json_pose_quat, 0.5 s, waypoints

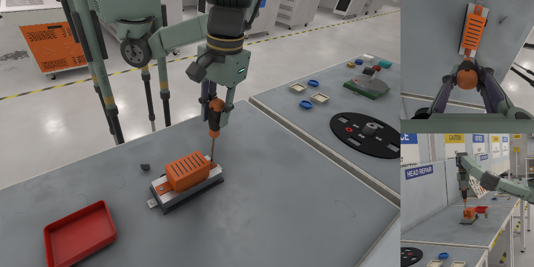R 719 -18 219, 0 0 -100, -97 -23 0, 31. Base. Camera 1000 -266 499, -60 44 -67, 56 83 4
{"arm": {"position": [0.719, -0.018, 0.219], "rotation": [0.000, -0.784, 0.621, 0.002], "gripper": 0.031}, "base": [0.000, 0.000, 0.000]}

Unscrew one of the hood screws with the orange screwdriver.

{"arm": {"position": [0.716, -0.018, 0.219], "rotation": [-0.002, -0.294, 0.956, 0.000], "gripper": 0.000}}
